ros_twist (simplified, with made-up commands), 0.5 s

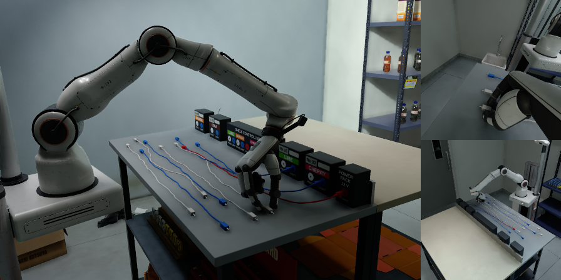R 482 -388 22, -5 -38 -92, -96 26 -5, 6, tips 21 46 177, 22 86 178, 9 62 105, -14 57 93, -30 55 85. Base. Camera -206 -1062 492, 57 77 -28, 80 -61 -4

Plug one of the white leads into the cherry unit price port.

twist: {linear: {x: 0.000, y: -0.001, z: 0.004}, angular: {x: 0.00, y: 0.00, z: 0.00}}
gripper: {position: 0.000}
thumb: {thumb_x: 0.000, thumb_y: 0.014, thumb_z: 0.001}
index: {index_x: 0.002, index_y: -0.015, index_z: 0.001}
middle: {middle_x: 0.000, middle_y: 0.000, middle_z: 0.000}
ring: {ring_x: 0.000, ring_y: 0.000, ring_z: 0.000}
little: {little_x: 0.000, little_y: 0.000, little_z: 0.000}
cmd_vel: {linear: {x: 0.000, y: 0.000}, angular: {z: 0.000}}
